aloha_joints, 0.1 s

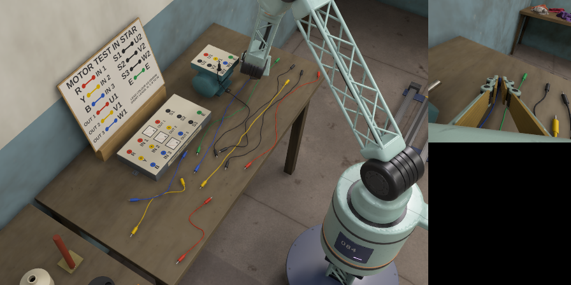R joints 108 45 122 -123 42 -14, -407 -712 827, -70 -31 -64, -41 91 0, 10. Torso joints 41. Base. Camera 1029 17 2281, -51 -35 -78, -55 83 -1
[1.890, 0.791, 2.132, -2.143, 0.739, -0.238, 0.06, 0.041, 0.000, 0.000, 0.000]

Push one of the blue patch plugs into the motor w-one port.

[1.890, 0.787, 2.134, -2.141, 0.736, -0.240, 0.00, 0.041, 0.000, 0.000, 0.000]
